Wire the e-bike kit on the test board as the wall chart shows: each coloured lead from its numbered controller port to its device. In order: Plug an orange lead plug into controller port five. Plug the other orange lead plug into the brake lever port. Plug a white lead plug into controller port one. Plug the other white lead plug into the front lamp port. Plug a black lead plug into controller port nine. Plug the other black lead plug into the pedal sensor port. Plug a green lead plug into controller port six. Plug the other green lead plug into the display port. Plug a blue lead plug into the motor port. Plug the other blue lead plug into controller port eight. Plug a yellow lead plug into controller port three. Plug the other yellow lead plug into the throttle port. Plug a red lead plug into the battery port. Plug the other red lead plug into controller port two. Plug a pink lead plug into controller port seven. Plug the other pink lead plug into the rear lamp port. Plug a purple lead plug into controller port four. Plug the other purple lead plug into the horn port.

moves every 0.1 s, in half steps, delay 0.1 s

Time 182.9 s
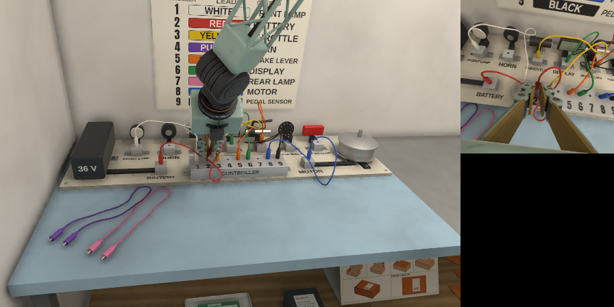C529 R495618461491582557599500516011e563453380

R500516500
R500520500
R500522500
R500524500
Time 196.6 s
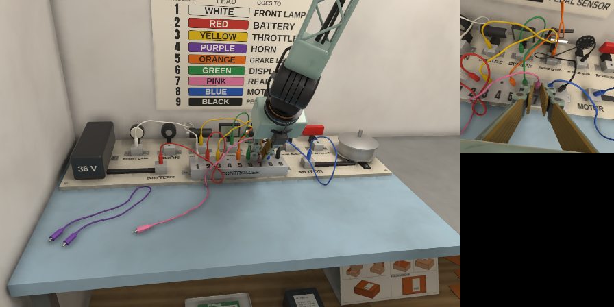C529 R534621468491582557599500515021e578443393

hold
hold
hold
hold
hold
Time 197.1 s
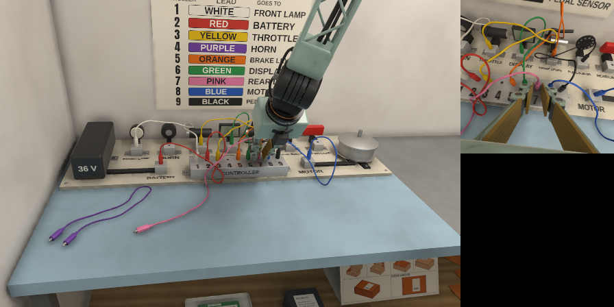C529 R534621468491582557599501516021e578443393

R501490494
R500478484500500500506
R499458467494506501500
R496450456488512503500
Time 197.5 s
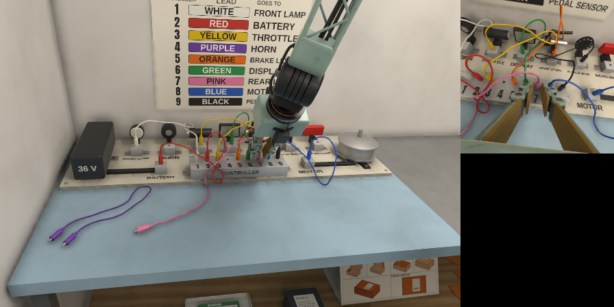C529 R534618465490582557599501515025e579441392

R483456453483514506500
R471472455481516506500
R464484459479516507500
R460490460479516507500
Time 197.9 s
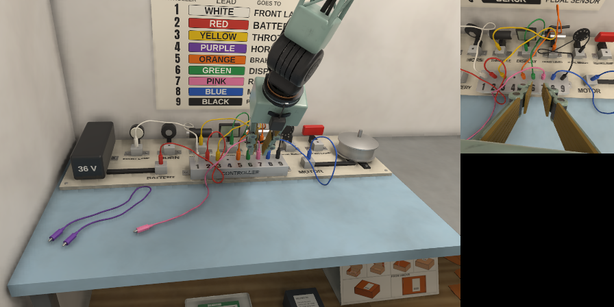C529 R529610455492588547600507503027e582432384

R458494462479514507500
R455498463479514507500
R455500463479514509500
R455498465479514509500
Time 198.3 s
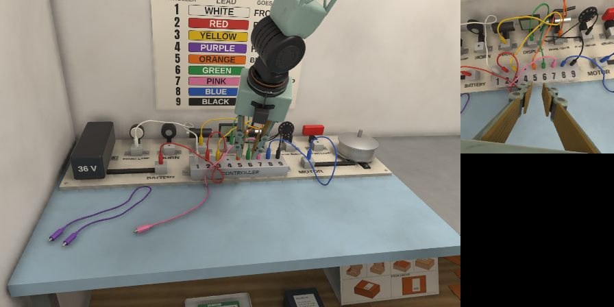C529 R522609449493592538599511493027e581431382

R455502467478514509500
R457502465478514511500
R455502463476514512500
R452502462474514512500
